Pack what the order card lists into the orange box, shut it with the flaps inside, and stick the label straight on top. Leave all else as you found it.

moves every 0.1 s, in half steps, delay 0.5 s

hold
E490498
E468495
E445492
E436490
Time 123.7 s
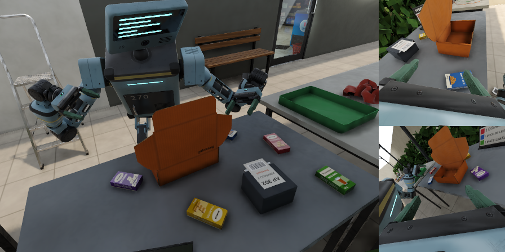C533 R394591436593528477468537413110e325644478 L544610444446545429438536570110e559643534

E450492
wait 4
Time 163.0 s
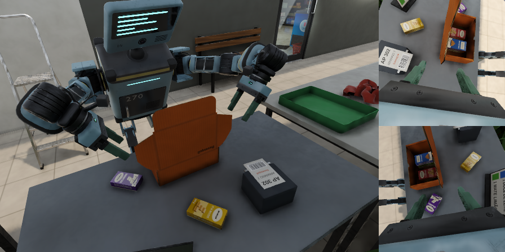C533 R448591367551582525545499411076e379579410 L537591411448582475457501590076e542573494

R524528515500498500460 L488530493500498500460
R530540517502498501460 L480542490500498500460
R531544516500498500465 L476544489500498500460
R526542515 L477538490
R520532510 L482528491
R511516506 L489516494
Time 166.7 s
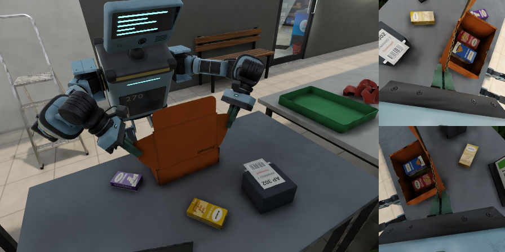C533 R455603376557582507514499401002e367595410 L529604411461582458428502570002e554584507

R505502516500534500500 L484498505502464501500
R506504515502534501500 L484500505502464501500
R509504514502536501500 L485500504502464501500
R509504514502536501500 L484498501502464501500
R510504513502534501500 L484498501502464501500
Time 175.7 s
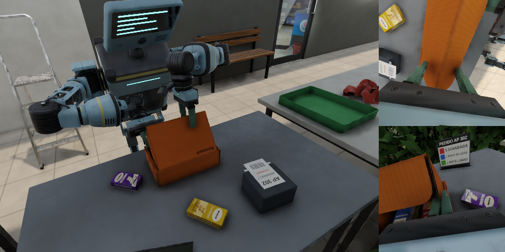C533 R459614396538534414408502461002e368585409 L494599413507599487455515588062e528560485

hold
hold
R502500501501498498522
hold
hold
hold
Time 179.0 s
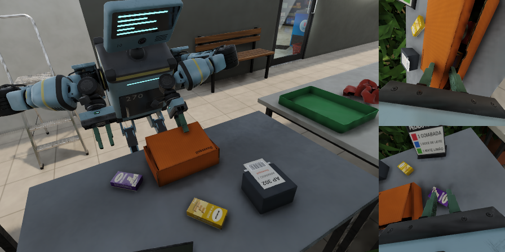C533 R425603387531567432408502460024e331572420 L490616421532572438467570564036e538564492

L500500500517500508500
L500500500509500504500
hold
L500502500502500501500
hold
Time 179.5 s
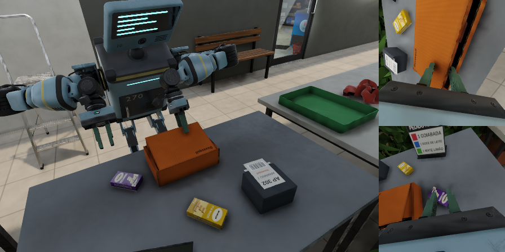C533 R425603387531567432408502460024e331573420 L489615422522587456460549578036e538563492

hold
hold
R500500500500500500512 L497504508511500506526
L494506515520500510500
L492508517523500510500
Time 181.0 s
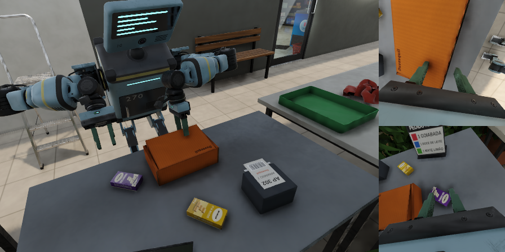C533 R425603387531567432408502460036e331573420 L487620426511597478455524586063e537566490

L501504498
L505490496
L513472492500500500500
L536456479492502497500
L560452467483504492500
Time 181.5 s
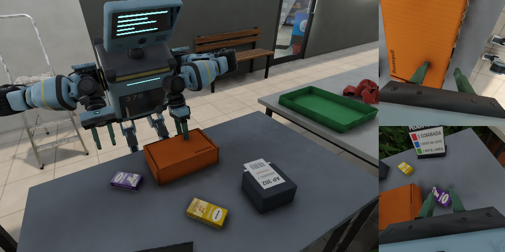C533 R425603387531567432408502460036e331573420 L487624426511597478456525586063e537567490

L580460457476504489500
L587470451471504488500
L591476449470506487500
L593482447470506487500
L591492446470506487500
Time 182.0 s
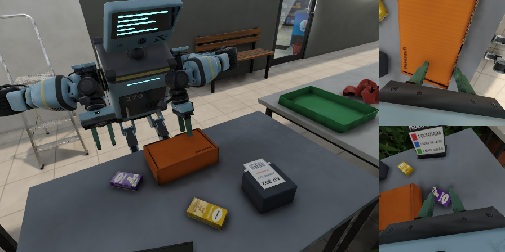C533 R425603386531567432408502460036e331573420 L493617423513596474457529586063e538565492

L589500445470506487500e525518529
L586508442470506487500e520524520
L581514439468506489500e518534513
L573520440470504490500e511538508
L565522444473504490500e504536495
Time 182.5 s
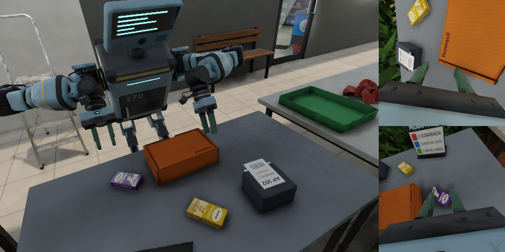C533 R425603387531567432408502460036e331573420 L518610410521583449466555576063e547566501

L545518454482504491500
L523516470491502496500
L508508483
hold
hold
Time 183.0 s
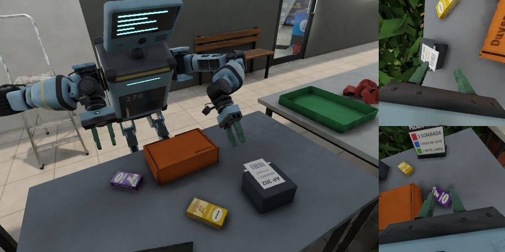C533 R425603387531567432408502460036e331572420 L541613394527563427478578559063e552574506

hold
hold
L509502492500498500470
L517506480500494500500
L516514472
L512520471
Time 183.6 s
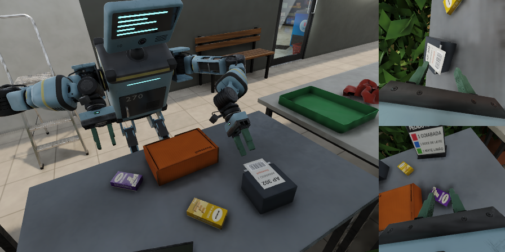C533 R425603387531567432408502460036e331573420 L546615388528557423481582554063e551578504

L509520474
L507516480
L504508488
hold
L500500500
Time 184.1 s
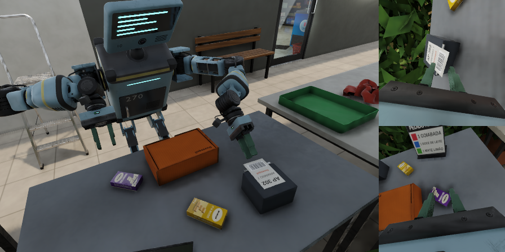C533 R425603387530567432408502460036e331573420 L548617384530557424480582554033e549579501

hold
L500500500500500500468
hold
hold
hold
hold
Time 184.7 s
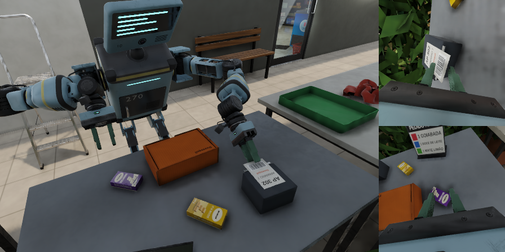C533 R425603387531567432408502460036e331573420 L550620380530557424480582553033e546582497

hold
L498516506
R508500499500494503500 L499502504
R516502499502486504500 L499484504
R523502502502478507500 L498466506
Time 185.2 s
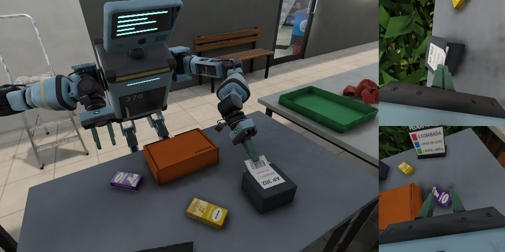C533 R425603387531567432408502460036e331573420 L550618379530555423480583552002e546581497

R529502504503470510500 L498444506503500502500
R534504505504466511500 L499438502
R536506502504466511500 L501442498e494464498
R536504502504466511500 L500444497
R536504505504466511500 L496442502
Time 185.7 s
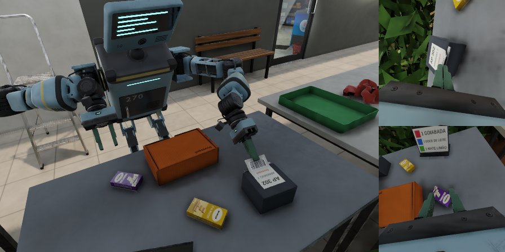C533 R427604386534568435411500454036e331573420 L550616379530556423480583553000e546580497

R536504505504466511500 L478446513
R536504505506464509500e524494491 L453450522
R533504503506464509500e523490492 L431466531501498498500
R532504504503466510500 L417482537501496498500
R534504505503466510500 L411498541500496500500
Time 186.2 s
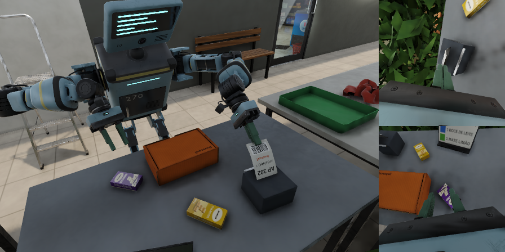C533 R437605387544575450431493428036e335572418 L550599380529557424479582553000e546572498

R535504504504464511500 L411502541499496502500
R535504504504464511500 L410512542500496500500
R535502504504466511500 L411516541500496500500e482482487
R533504503503466512500 L411518541500496500500e477484480
R532506504503466512500 L411518541500496500500
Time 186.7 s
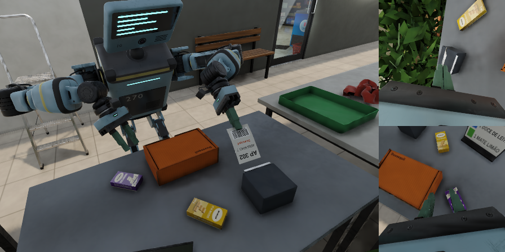C533 R447606389550581470459491409036e342571416 L533590388531557424479582553000e545565500

R532504504503466510500 L413518542502496501500
R533504503503466510500 L413516542502496501500
R530504503504466511500 L415514539
R528504503506468509500 L423512535500498500500
R522502501502476507500 L442508527500498500500
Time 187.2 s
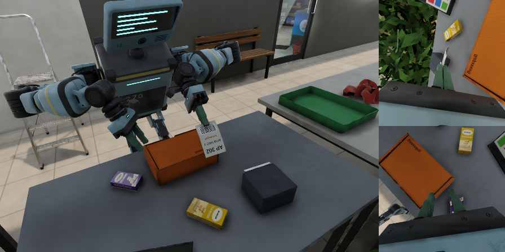C533 R456607390547588490492493401036e354571412 L508594399534557425476582552000e542561497

R514500501499486504500 L462504517500498500500
R507500500500494503500 L481502508
hold
hold
hold
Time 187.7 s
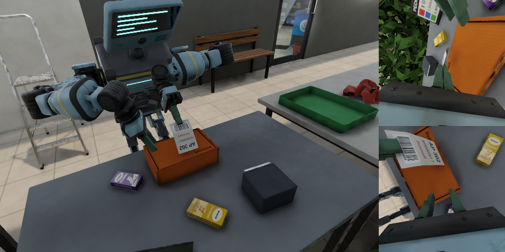C533 R464609391538592508524498403036e369571411 L485598410536557426475582551000e533560489

L502516501e498502499
L502534501500498500500e496508495
L497542508498498499500
L492544514497498498500
L491542518492500497500
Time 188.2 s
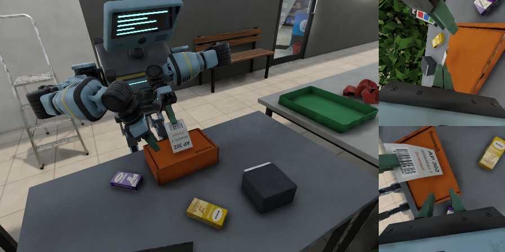C533 R466609391536593510528499404036e373571411 L482598411536557426474582551000e529559486

R503500502 L490538520491500496500
R516504509 L491536518491500496500
R534508518 L492532514491500496500
R553512530500498500500 L496530509491500496500
R567516538e555496507 L498524506492500497500
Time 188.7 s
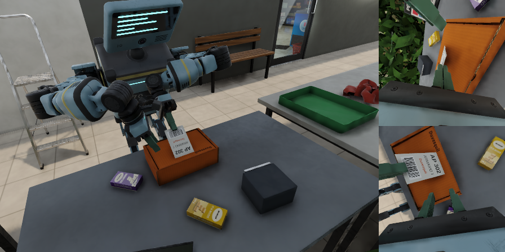C533 R466609391536593510528499404036e373572411 L481608413538555426475583549000e529562485

R574518541 L499514504497500498500
R571518541
R550534530
R528546516500498500500
R509542504504498501500
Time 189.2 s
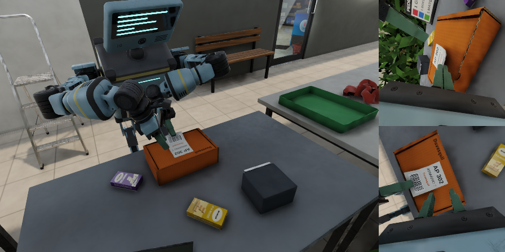C533 R475611396536593510529499404036e379572411 L479617417540547421479589541000e527568482

R502528501506500502500
R500514500
R500506500502500501500
hold
hold
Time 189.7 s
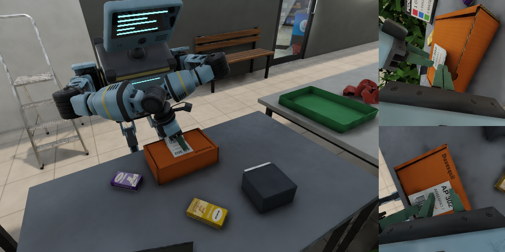C533 R488620404536593511530499405036e392574413 L479618417541546421479589541000e526569481

L500500500500500500516
hold
hold
hold
L499498502
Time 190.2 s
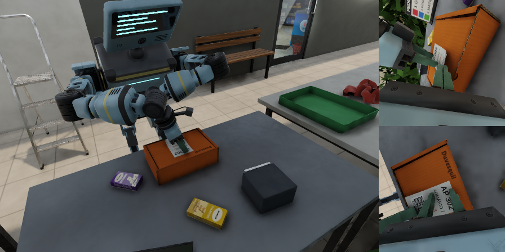C533 R488622404535593513530502405036e394576413 L479618417541546421479589541000e526569481

R500508500 L496490515
R500510500500500500500 L497478530
R500510500492500497500 L513464545503500502500
R500510500488500493500 L539452552509500504500
R500510500491500496500 L569452542515500506500
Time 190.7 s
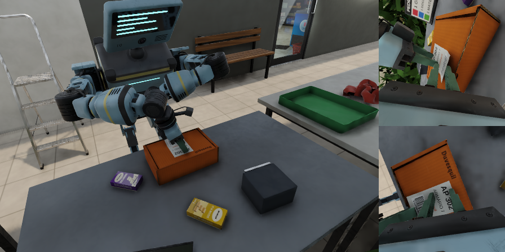C533 R488622404535593513530502405036e394576413 L479618418541546421479589541016e526569481

R500506500 L588458526518500509500e581472589
R500492500505500504500 L597462518518498509500e578476596
R499478502508500506500 L596462515518498509500e569486597
R490476520506500505500 L598464514520500510500e556492595
R482492534504500501500 L598466514520500510500
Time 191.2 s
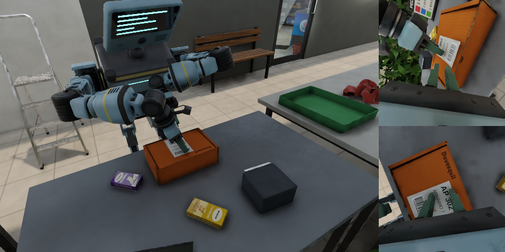C533 R488622404539592507530495405036e391576413 L483609428539550423477587545016e532564487

R486514525504500501500 L594468511518500509500
R494530508 L586470505517500508500
R499524502496500499500 L568478503514500505500
R500508500489500494500 L545486504510500503500
R500490500491500496500 L522492501
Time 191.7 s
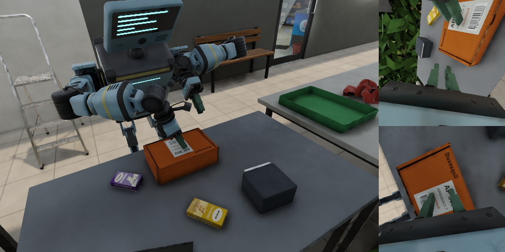C533 R487619407536593511530499405036e391574413 L510598433534567434469575559016e552559512

R499476502
R491476518
R482494534e484486498
R486514525
R495530506
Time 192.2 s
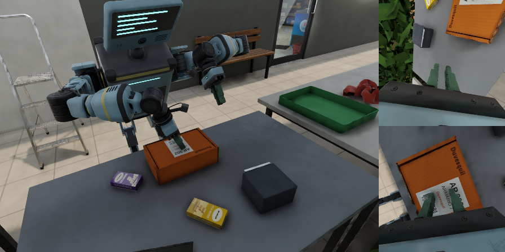C533 R486622409538592507530495405036e388576412 L528592436529576443465564568016e558560527

R500526500
R500506500
R500490500503500502500
R500472500508500503500
R503460500
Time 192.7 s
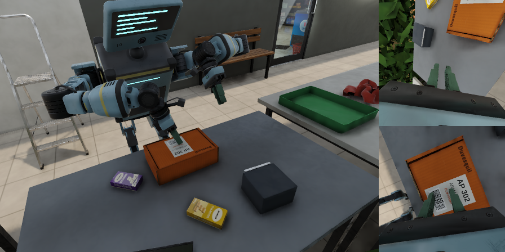C533 R483621414538592506530494405036e385573412 L528592436530576443465565568016e558560527

R501462498
R500478500
hold
R500500500
hold
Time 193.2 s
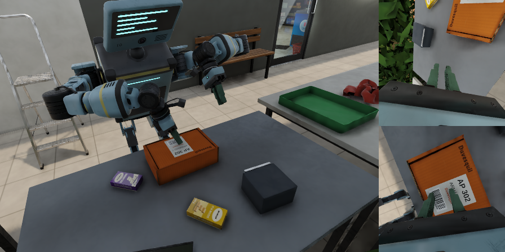C533 R483618414537592510530498404036e385573412 L529592435530576443465565568016e558560527

R498496499500500500540 L500500500500500500540
R492484497500500500540 L500500500500500500540
R482470491501500498540 L500500500500500500540
R466452485502500497540 L500500500500500500540
R452440477502500494540 L500500500500500500540
R436444469502498491500 L500500500500500500540
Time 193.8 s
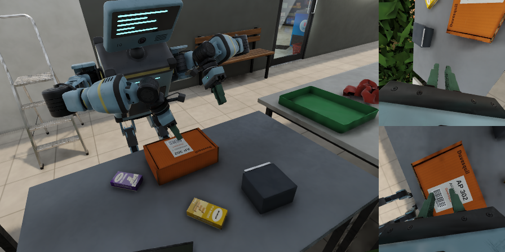C533 R483614414537592510530498405036e386571412 L528592435530576443465565568017e558560527

R423458462503498492500e421494498 L500500500500500500529
R416464459503500492500
R416468459502500494500
R420472460502500494500
R428474463502500494500
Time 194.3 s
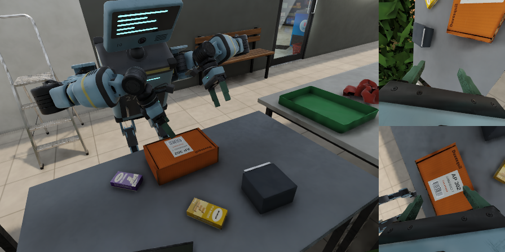C533 R476604411539591511529498404099e378568412 L529592435530576443465565568081e558560527

R446480472502500494500
R465488483
R483494492
hold
hold
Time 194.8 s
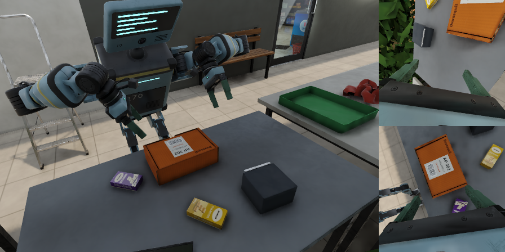C533 R452593398546588513530498405110e357568412 L529592435530576443465565568110e558560527

hold
hold
hold
hold
hold
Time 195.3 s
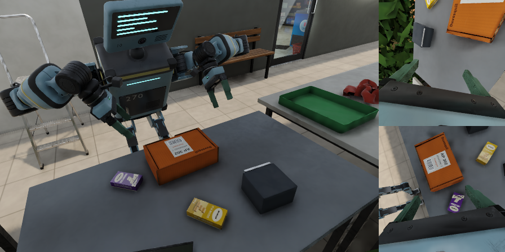C533 R445591395548587513530498405110e350570413 L529592435530576443465565568110e558560527

hold
hold
hold
hold
hold
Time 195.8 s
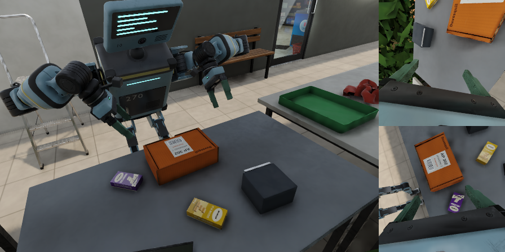C533 R445591395548587513530498405110e350569413 L529592435530576443465565568110e558560527

done
